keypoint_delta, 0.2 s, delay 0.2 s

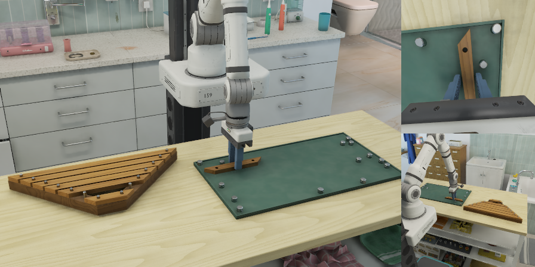R 105 718 1246, 0 100 0, -37 0 93, 31. Base. Camera 746, 0 45 89, 100 -1 0

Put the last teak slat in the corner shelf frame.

R500501501489499528512499470
